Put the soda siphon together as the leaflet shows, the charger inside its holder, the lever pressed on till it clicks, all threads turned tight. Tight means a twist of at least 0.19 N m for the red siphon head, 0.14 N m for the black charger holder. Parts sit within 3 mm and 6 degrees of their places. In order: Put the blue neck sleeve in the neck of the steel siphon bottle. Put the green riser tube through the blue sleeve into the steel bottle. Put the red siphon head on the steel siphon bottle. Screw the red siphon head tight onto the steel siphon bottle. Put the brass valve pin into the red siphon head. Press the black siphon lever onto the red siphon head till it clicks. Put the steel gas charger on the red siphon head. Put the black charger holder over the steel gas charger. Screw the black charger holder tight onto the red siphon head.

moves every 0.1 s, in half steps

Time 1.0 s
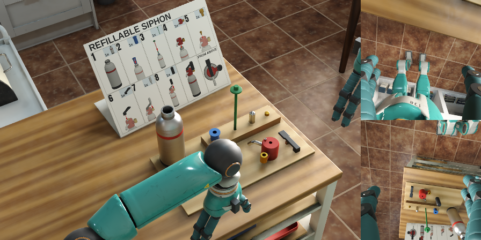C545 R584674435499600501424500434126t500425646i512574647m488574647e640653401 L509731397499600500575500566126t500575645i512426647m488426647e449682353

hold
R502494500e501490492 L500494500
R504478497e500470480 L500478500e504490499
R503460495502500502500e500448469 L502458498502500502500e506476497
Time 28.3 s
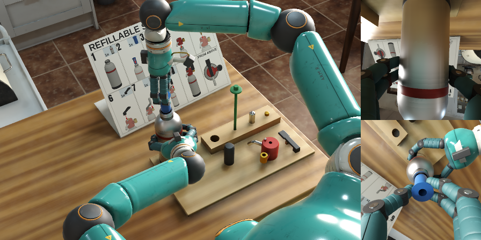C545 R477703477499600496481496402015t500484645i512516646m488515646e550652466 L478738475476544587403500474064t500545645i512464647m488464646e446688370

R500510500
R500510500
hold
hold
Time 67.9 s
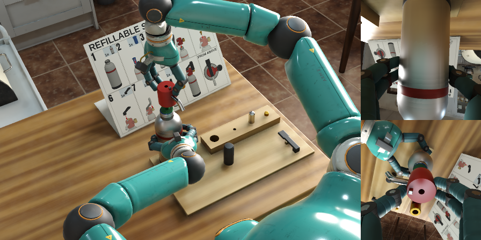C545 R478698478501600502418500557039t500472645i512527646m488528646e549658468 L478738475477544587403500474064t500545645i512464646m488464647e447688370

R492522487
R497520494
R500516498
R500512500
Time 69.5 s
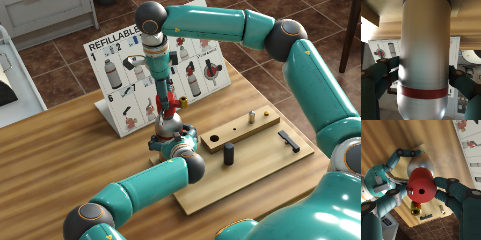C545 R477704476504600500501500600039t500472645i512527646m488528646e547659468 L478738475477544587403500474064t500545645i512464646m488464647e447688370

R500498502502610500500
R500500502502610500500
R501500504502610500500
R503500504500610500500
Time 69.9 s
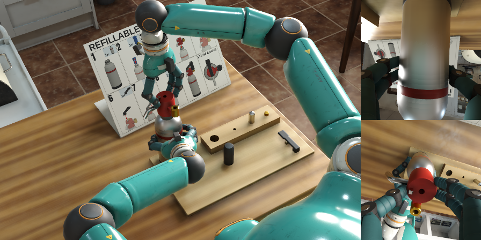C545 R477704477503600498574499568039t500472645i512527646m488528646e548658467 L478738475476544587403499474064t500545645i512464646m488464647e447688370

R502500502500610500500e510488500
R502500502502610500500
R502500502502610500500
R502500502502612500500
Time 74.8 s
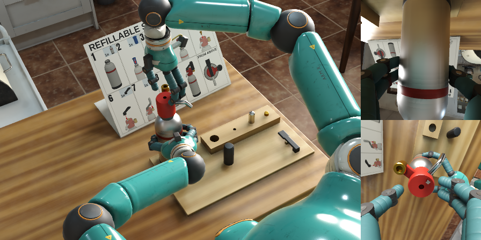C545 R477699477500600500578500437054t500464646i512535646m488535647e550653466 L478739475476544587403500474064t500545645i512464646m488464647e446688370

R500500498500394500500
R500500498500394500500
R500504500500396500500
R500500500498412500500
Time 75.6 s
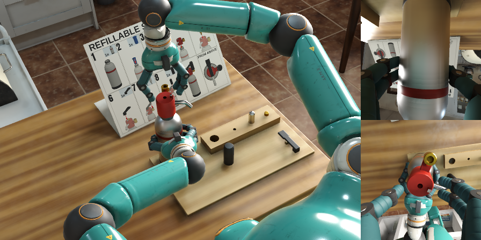C545 R477699476500600500591500541054t500464646i512535646m488535647e550655467 L478738475476544587403500474064t500545645i512464646m488464647e447688370

hold
R500512500
R498524498t500503500i500497500m500497500
R498524498t500505499
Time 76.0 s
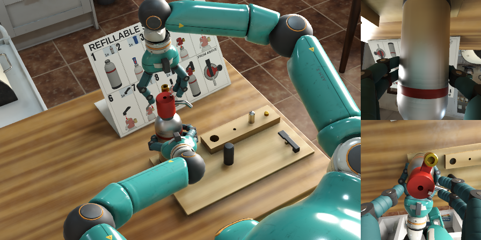C545 R477702476500600500591500541053t500465646i512535646m488534647e550656467 L478739475477544587403500474064t500545645i512464646m488464647e447688370

R500514498t500503500m500497500
R500506500t500510500i500490500m500490500
Rt500511500i500488500m500488500
Rt500502499i500499500m500499500
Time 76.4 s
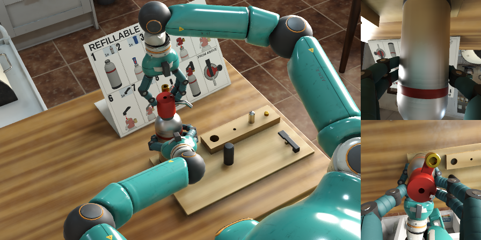C545 R477704476500600500591500541041t500471646i512528647m488529647e550657468 L478739475476544587403500474064t500545645i512464646m488464647e447688370

Rt500507497i500498499m500495498
Rt500514495i500493497m500491497
R500502500500504500500t500516495i500490497m500489497
R500502500500528500500t500517495i500488497m500486497
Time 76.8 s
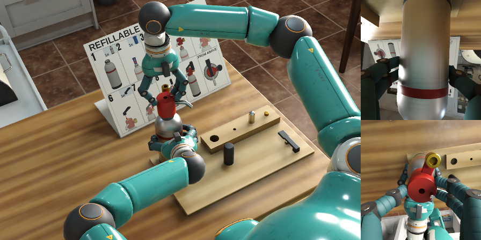C545 R477704476501600500592499540040t500472645i512528646m488529646e550657468 L478739475476544587403500474064t500545645i512464646m488464647e447688370

R500500500500554502500 Lt500463492m500532491
R500500502500580502500e504490499
R500502502500598500500
R500502500502606500500
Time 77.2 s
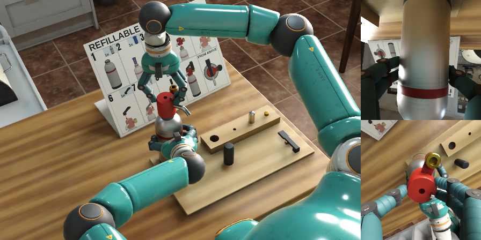C545 R477704476500600500599500486039t500472645i512528646m488529646e550656467 L478739475476544587403499474064t500545645i512464646m488464647e447688370

R500500500502606500500
R500502500502608502500
R500502500502608502500e503484495
R502502500500608500500
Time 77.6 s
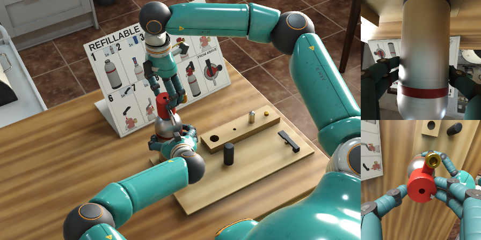C545 R477704476500600500559500419039t500472645i512528646m488529646e550653467 L478738475476544587403500474064t500545645i512464646m488464647e447688370

R502502502500608500500
R500502502502606500500
R502502500502606500500
R502502500502608500500
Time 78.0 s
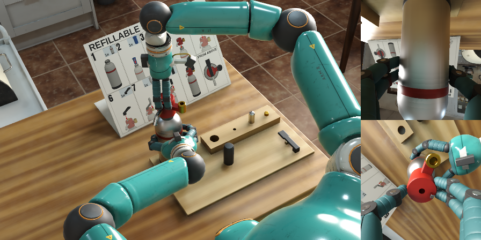C545 R477704476500600500484500401039t500472645i512528646m488529646e551651466 L478738475477544587403500474064t500545645i512464646m488464647e447688370

R500502500502608500500
R500502500502606498500e499484492
R500502500502604498500
R500502500502588500500
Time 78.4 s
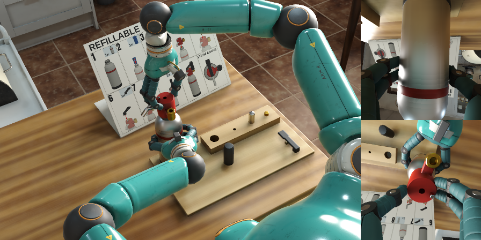C545 R477704476500600500419500442039t500472645i512528646m488529646e551649465 L478738475477544587403500474064t500545645i512464646m488464647e447688370

R500502500500568500500
R502502500500538498500
hold
R500502500
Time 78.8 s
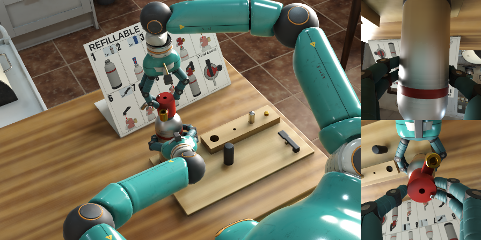C545 R478704476500600500404500470039t500472645i512528646m488529646e551648464 L478738475477544587403500474064t500545645i512464646m488464647e447688370

hold
Rt500512497i500491498m500490498
Rt500504499i500497499m500496499
R500500500t500499500i500501500m500501500
Rt500498500i500502500m500502500
Rt500497500i500503500m500503500
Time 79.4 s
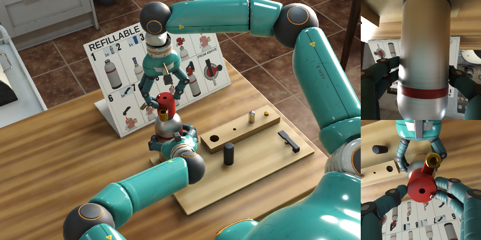C545 R478704476500600500405500470043t500470645i512530646m488531646e551648464 L478738475476544587403500474064t500545645i512464646m488464647e447688370

Rt500496500i500504500m500504500
Rm500504500
Rm500504500
hold
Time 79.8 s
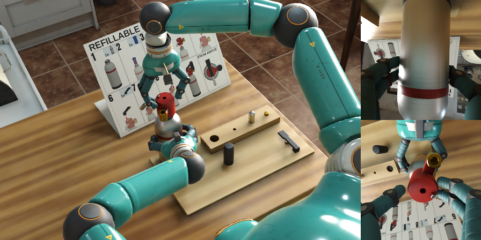C545 R478704476500600500405500470050t500467645i512533646m488534646e551648464 L478738475476544587403500474064t500545645i512464646m488464647e447688370

R500494500m500501500
R500486500
R500480500t500499500m500499500
R498478498500496500500t500498500i500501500
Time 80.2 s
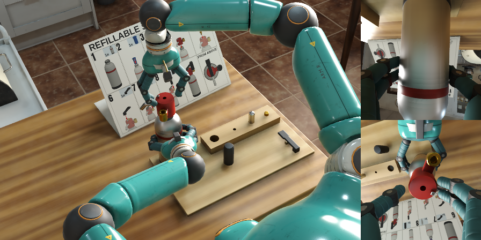C545 R478702476500600500405500470051t500466645i512533646m488535646e551647464 L478738475476544587403500474064t500545645i512464646m488464647e447688370

R498486498500470500500
R500496500500440500500
R500502502500414500500m500500501
R500500502498394500500
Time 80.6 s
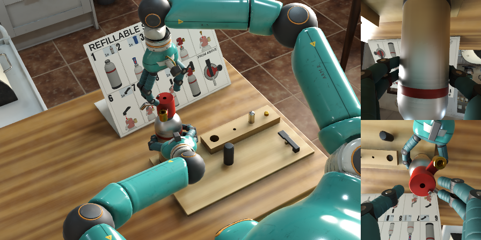C545 R477700476500600500424500435053t500465645i512534646m488535646e550648464 L478738475476544587403500474064t500545645i512464646m488464647e447688370

R500500500498384500500
R498500500498384500500e500508502
R498500500498384500500
R498500500500384500500
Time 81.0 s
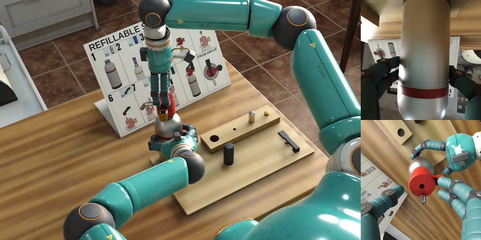C545 R477699476500600500499500400053t500465645i512534646m488535647e550650465 L478738475476544587403500474064t500545645i512464646m488464647e447688370

R500502500500384500500
R500500498498382500500
R498500500498384500500
R498502500500384500500
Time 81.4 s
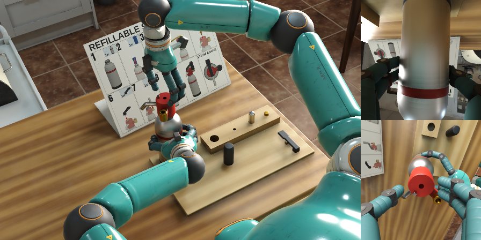C545 R477700476500600500576499435053t500465645i512534646m488535647e550653466 L478738475476544587403500474064t500545645i512464646m488464647e447688370

R498500498500384500500e500504502
R500500498500382500500
R500498498498382500500
R500496500498384500500
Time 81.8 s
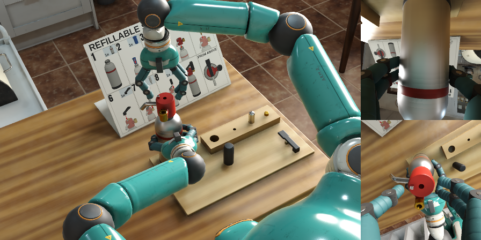C545 R477700476500600500599500516053t500465645i512534646m488535647e549655467 L478738475477544587403500474064t500545645i512464646m488464647e446688370

R500502500498384500500
R500502498500384500500
R502500498500384500500e498502500
R502500500498382500500
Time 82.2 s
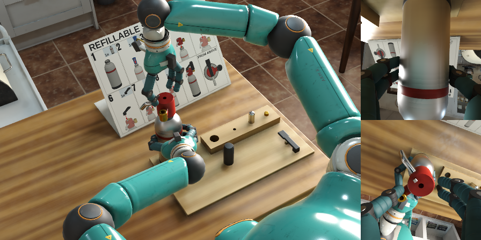C545 R477700476500600500552500585053t500465645i512534646m488535647e549657468 L478738475476544587403500474064t500545645i512464646m488464647e446688370

R500498500498382500500
R500502500500382500500
R500500500500384500500
R502500500498384500500
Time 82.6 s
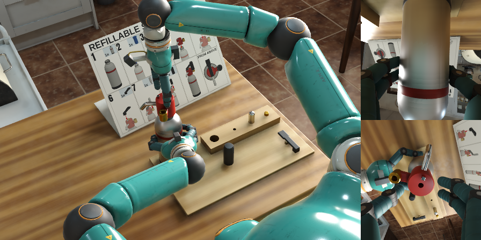C545 R477700476500600500468500595053t500465645i512534646m488535647e549659468 L478738475476544587403500474064t500545645i512464646m488464647e447688370

R502500500498384500500
R500500500500386500500e500502500
R500500500500404500500
R500500500500426500500
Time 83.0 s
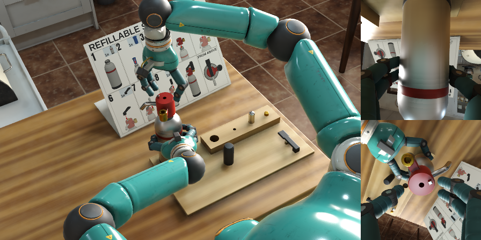C545 R477700476500600500410500543053t500465645i512534646m488535647e549660468 L478738475476544587403500474064t500545645i512464646m488464647e447688370

R500502500500460500500
R500500500500486500500
hold
hold
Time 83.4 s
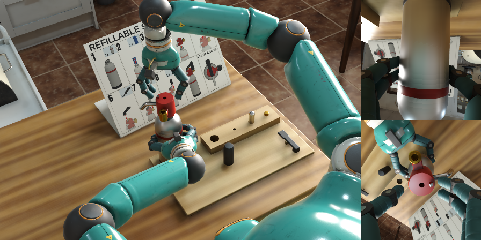C545 R477700476500600500403500526053t500465645i512534646m488535647e549660468 L478738475476544587403500474064t500545645i512464646m488464647e447688370

R500512498
R500524498t500502501i500498501m500497500
R500524498t500504500i500497500m500496499
R500514500t500503500i500497500
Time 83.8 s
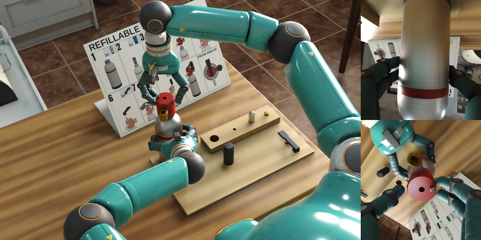C545 R477704476500600500403500526049t500466646i512533647m488533647e550662469 L478738475476544587403500474064t500545645i512464646m488464647e447688370

R500506500t500510500i500490500m500490500
Rt500502500i500499500m500499500
Rt500507498i500495499m500495499
Rt500513496i500492498m500491498
Rt500516495i500489497m500488497
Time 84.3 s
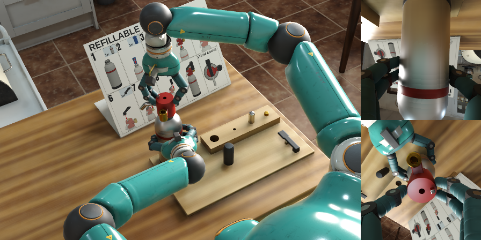C545 R477704476500600500403500526040t500472645i512528646m488529646e550662469 L478738475476544587403500474064t500545645i512464646m488464647e447688370

R500500500500506500500t500514496
R500500500500530500500t500516496i500488498m500486497
R500500500500558500500
R498500500500588500500
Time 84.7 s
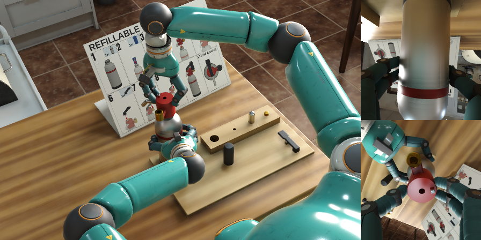C545 R477704476500600500415500553039t500472645i512528646m488529646e550662469 L478738475477544587403500474064t500545645i512464646m488464647e447688370

R498500500500608498500
R500502500500616498500e500488498
R500502498502616500500
R500502500502616500500
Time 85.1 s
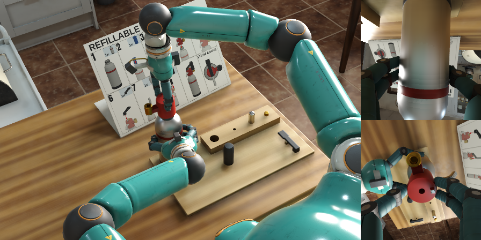C545 R477704476500600500485500599039t500472645i512528646m488529646e550660469 L478738475477544587403500474064t500545645i512464646m488464647e446688370

R498502500500618500500
R498502502500616500500
R500502500500616500500
R500502500500618500500e501488496
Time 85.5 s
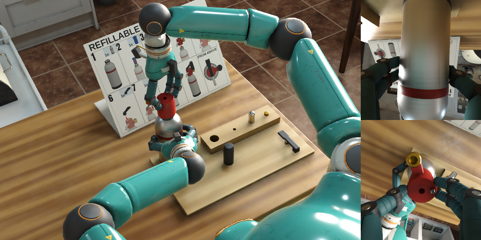C545 R477705476500600500565500576039t500472645i512528646m488529646e550659468 L478739475477544587403500474064t500545645i512464646m488464647e446688370

R500502500500618500500
R498502500500616500500
R500502502500618500500
R500502500500618500500
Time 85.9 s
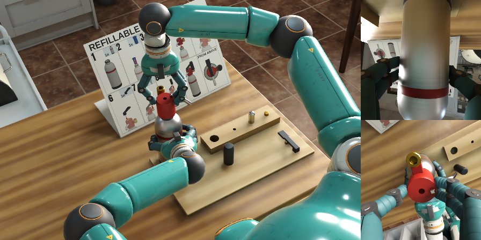C545 R477705476500600500600500499039t500472645i512527646m488529646e550657468 L478739475476544587403499474064t500545645i512464646m488464647e447688370

R500502500500618500500
R500502500500618500500e502488498
R500502502502616500500
R500502500502616500500
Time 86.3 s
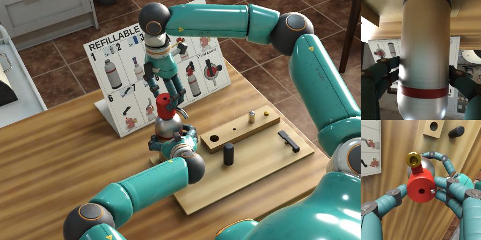C545 R477705476500600500564500423039t500472645i512527646m488529646e550655467 L478739475476544587403500474064t500545645i512464646m488464647e447688370

R500502500502618500500
R502502500500618500500
R502502500500616502500e503482495
R500502500502616500500
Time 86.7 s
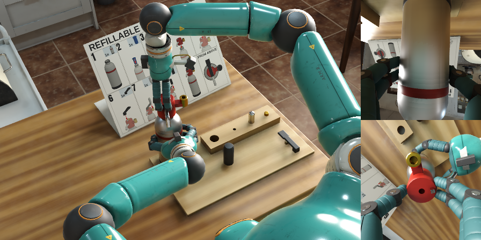C545 R477705476500600500483500401039t500472645i512527646m488529646e551652466 L478738475477544587403500474064t500545645i512464646m488464647e447688370

R500502500502618500500
R500502498502618500500
R502502500502612500500
R500502500502596500500
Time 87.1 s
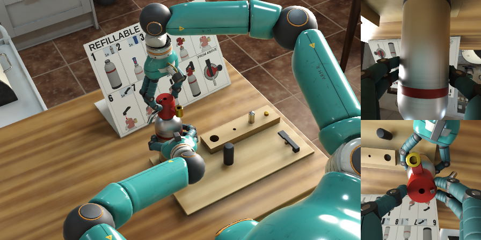C545 R477705476500600500415500447039t500472645i512527646m488529646e551650465 L478738475477544587403500474064t500545645i512464646m488464647e447688370

R500502500500574500500
R500502500500540500500
R500502500500514500500
hold
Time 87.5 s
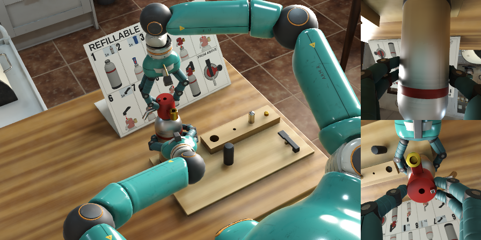C545 R477705476500600500404499471039t500472645i512527646m488529646e551649465 L478738475477544587403500474064t500545645i512464646m488464647e447688370

hold
Rt500512497i500491498m500490498
R500500500t500504499i500497499m500497499
Rt500499500i500501500m500501500
Rt500498500i500502500m500502500
Rt500497500i500503500m500503500
Rt500496500i500504500m500504500
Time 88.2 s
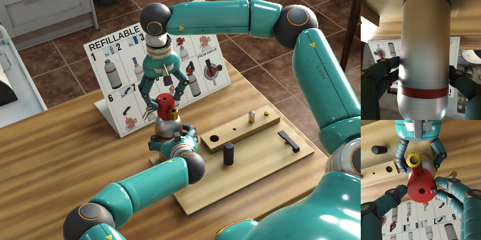C545 R477705476500600500404500471044t500469645i512530646m488531646e551649465 L478738475476544587403500474064t500545645i512464646m488464647e447688370

Rt500495500i500506500m500505500
Ri500506500m500502500
hold
hold
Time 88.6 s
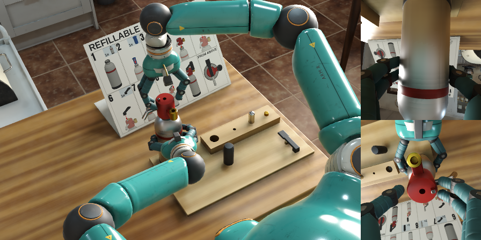C545 R477705476500600500404500471053t500465645i512535646m488535646e551649465 L478738475476544587403500474064t500545645i512464646m488464647e447688370

Ri500500501
R500494500i500499500
R500486500
R500480500i500499500
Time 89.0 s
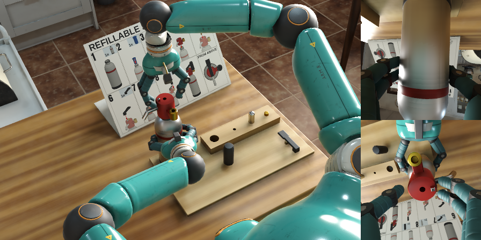C545 R478703476500600500404500471053t500465645i512535646m488535646e551649465 L478738475476544587403500474064t500545645i512464646m488464647e447688370

R498478500500494500500
R498486500500470500500
R500496500500442500500
R500502500500414500500
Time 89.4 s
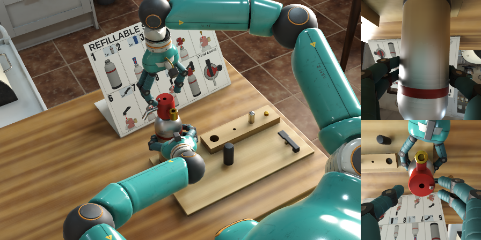C545 R477701476500600500418500443053t500465645i512535647m488535646e551648465 L478738475476544587403500474064t500545645i512464646m488464647e447688370

R500500500500394500500
R500500500500384500500e498506502
R498500500500382500500
R498500500500382500500
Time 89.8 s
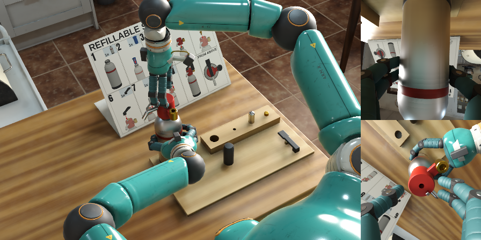C545 R477700476500600500489500401053t500465645i512535647m488535646e551650465 L478738475476544587403500474064t500545645i512464646m488464647e447688370

R498502500498384498500
R500500500498384498500
R498500500500384500500
R500500500500384500500
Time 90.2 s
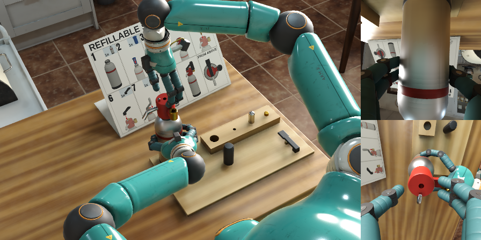C545 R477701476500600500568500427053t500465645i512535647m488535646e550653466 L478738475476544587403500474064t500545645i512464646m488464647e447688370

R500500498498382500500
R500500498498382500500e500504502
R498500500498384500500
R500498500500384500500
